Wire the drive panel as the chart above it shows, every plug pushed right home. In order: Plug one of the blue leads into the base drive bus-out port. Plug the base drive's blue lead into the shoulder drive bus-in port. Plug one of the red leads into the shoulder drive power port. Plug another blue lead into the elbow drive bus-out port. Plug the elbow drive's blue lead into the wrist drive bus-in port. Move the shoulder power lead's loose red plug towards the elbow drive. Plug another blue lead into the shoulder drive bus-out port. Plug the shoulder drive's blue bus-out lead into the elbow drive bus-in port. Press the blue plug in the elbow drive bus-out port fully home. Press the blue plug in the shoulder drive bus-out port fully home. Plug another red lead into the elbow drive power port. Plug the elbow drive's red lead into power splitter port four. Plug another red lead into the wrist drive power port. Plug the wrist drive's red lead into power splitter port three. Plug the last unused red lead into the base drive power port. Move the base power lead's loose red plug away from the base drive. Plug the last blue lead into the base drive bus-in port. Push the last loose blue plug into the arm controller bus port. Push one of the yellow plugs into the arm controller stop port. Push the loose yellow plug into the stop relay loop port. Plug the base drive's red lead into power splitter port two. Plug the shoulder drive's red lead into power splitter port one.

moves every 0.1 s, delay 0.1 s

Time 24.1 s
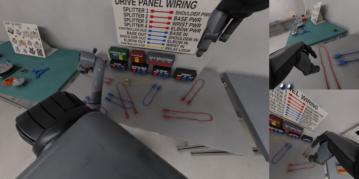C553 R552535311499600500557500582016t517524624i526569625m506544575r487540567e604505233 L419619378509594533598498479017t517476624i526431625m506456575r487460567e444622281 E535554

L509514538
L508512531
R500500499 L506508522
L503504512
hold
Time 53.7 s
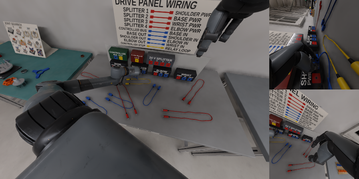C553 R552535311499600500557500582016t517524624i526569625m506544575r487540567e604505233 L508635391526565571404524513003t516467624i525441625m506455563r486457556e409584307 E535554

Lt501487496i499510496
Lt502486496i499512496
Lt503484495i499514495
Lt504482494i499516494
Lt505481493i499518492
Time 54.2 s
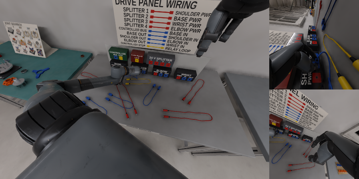C553 R552535311499600500557500582016t517524624i526569625m506544575r487540567e604505233 L508635391526565571404524513001t514466623i525442624m506455563r486457556e409584307 E535554

Lt505479492
Li499519491
hold
hold
L500500499
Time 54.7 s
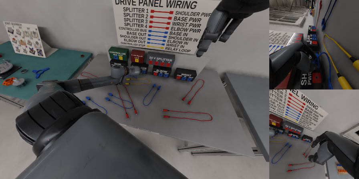C553 R552535311499600500557500582016t517524624i526569625m506544575r487540567e604505233 L508635391526565571404524513000t513465623i524442624m506455563r486457556e409584307 E535554

L500500497t508480493
L500501496t508483494i499516493
L499500495t507489497i499510496
Lt506492498i499508498
Li499508497
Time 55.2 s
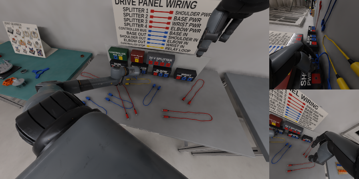C553 R552535311499600500557501582016t517524624i526569625m506544575r487540567e604505233 L508635390526565571404524513002t514466623i525441624m506455563r486457556e408584305 E535554

Lt503491498i499509497
hold
L500500500501500500500
L500500500504498498500
L499500500507495497500
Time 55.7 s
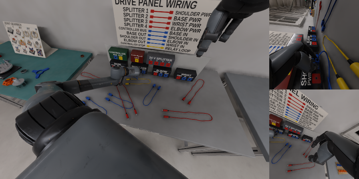C553 R552535311499600500557501582016t517524624i526569625m506544575r487540567e604505233 L508635389526565572404524513003t516467624i525440625m506455563r486457556e408585305 E535554

L498500499505496498500t502490496i499510496
Lt502491497i499509497
hold
hold
L502500502501499499500
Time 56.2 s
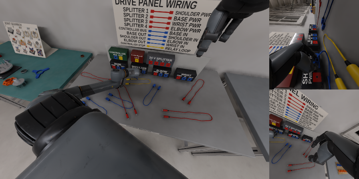C553 R552535311499600500557500582016t517524624i526569625m506544575r487540567e604505233 L508635390525559577404526511003t516466623i525440625m506455563r486457556e409592299 E535554

L503500503
L503500506501499500500
L503500508
hold
Lt502489497i499511496
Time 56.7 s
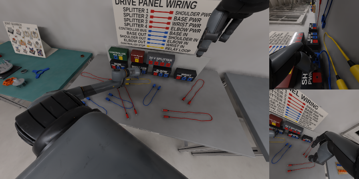C553 R552535311499600500557500582016t517524624i526569625m506544575r487540567e604505233 L509635392524558578404526510003t516466623i525440625m506455563r486457556e411594300 E535554

Lt502486496i499513495
Lt503484495i499515494
L500500503t503478492i498521491r500501501
L501501505t506466484i498532482m500500501
L501501508t508459478i497538475
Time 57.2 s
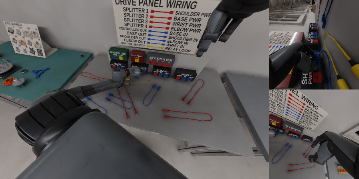C553 R552535311499600500557500582016t517524624i526569625m506544575r487540567e604505233 L509635392524558578404526510002t515466623i525441624m506455563r486457556e411594301 E535554

L502501512t509459477
L503501515m500500499
L503501517t509459477i497537475r500499499
L503502518
hold
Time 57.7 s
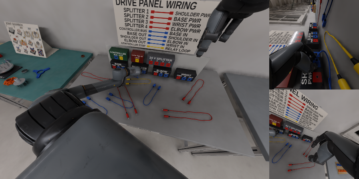C553 R552535311499600501557500582016t517524624i526569625m506544575r487540567e605505235 L510635395525559577404527510000t513466623i524443623m506455563r486457557e413594304 E535554

L502502516
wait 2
L503502516t512457475i497539473
L504503517t513455472i497540470
Li497541470
Lt513454472
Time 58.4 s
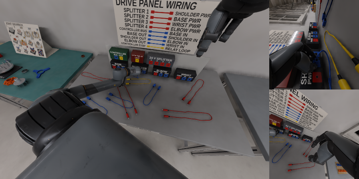C553 R552535311499600501557500582016t517524624i526569625m506544575r487540567e605505235 L510636395524559577404527509000t511465622i524444623m506455563r486457556e413594304 E535554

hold
hold
L503503511
L502503506t513454471i497541469
L502503505
hold
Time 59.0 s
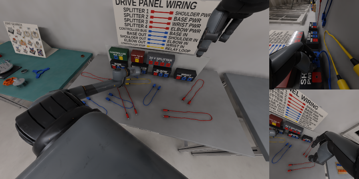C553 R552535311499600500557500582016t517524624i526569625m506544575r487540567e605505234 L510636394524558578404527509000t510465622i524444623m506455563r486457556e413594302 E535554

L504502509
L505502513
L505502516
L505502517
L505503517
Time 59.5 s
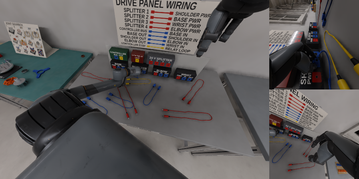C553 R552535311499600501557500582016t517524624i526569625m506544575r487540567e605505235 L510636395524558577404527509000t511465622i524444623m506455563r486457556e414595304 E535554

L502504504499500500500
hold
hold
hold
hold
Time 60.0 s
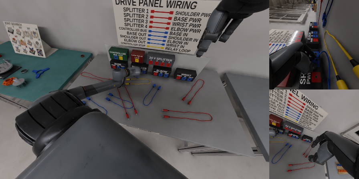C553 R552535311499600500557500582016t517524624i526569625m506544575r487540567e605505234 L510636394524559577404528508000t509464622i524444623m506455563r486457556e413595302 E535554

Lt512461479i497535477
L503503506t505484495i499515494
Lt500501500i500499500
hold
Lt500500499i500498500
Lt500501500i500498500
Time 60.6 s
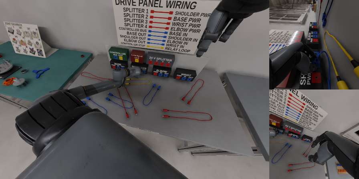C553 R552535311499600500557500582016t517524624i526569625m506544575r487540567e604505234 L510636394524559577404528509003t509468622i525442623m506455563r486457556e413595302 E535554

L501503505t500502500i501496500
L501503505t499503500
L501503504500501501500i500499500
L500503500498504504500t499503500i500502500
L499503495496507507500t507505503i500496502m500501511r501503511
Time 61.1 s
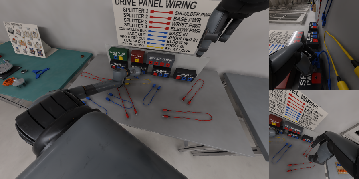C553 R552535311499600500557500582016t517524624i526569625m506544575r487540567e604505234 L510636394524559577404526509007t509470621i525439623m506455563r486457556e412594302 E535554

L498501495497505505500t508503502i500500502m500501512
R499500500 Li500501501
L499500498i500505500r500500502
Li499506500
hold
